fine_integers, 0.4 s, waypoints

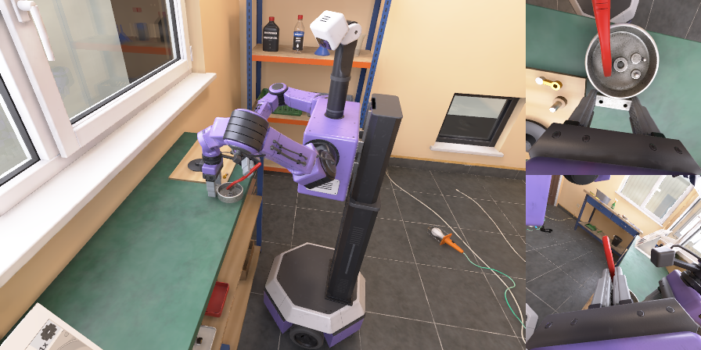R 320 145 907, -35 92 -16, 64 36 67, 8. L 435 197 843, 0 0 -100, -11 99 0, 57. Base. Camera 19 1017 1528, 22 -79 -57, -96 -28 2
31969,14500,90667,-4427,-19151,-13841,803,43543,19663,84346,-1782,31342,28,5739,0,0,0

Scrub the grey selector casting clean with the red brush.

33703,15203,90551,-4431,-19133,-13791,7,43576,19696,84217,-1783,31385,15,4720,2,1,1
